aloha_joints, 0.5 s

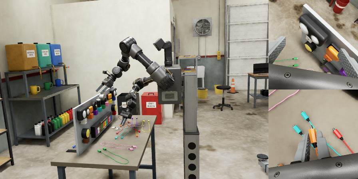R joints 69 37 -107 113 -26 -35 -89, 485 -105 904, 38 46 -81, 76 -64 -1, 15. L joints 139 -6 -134 110 -70 0 46, 587 163 1265, 63 43 -65, 56 -83 0, 110. Torso joints 854. Base. Camera 23 1906 1584, 16 -97 -17, -99 -15 -5
[2.424, -0.105, -2.340, 1.926, -1.218, -0.006, 0.806, 1.00, 1.205, 0.649, -1.874, 1.972, -0.460, -0.605, -1.547, 0.13, 0.854, 0.000, 0.000, 0.000]

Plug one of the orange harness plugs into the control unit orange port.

[2.423, -0.104, -2.340, 1.926, -1.218, -0.007, 0.805, 1.00, 1.214, 0.465, -1.726, 1.803, -0.933, -0.931, -0.661, 0.07, 0.854, 0.000, 0.000, 0.000]
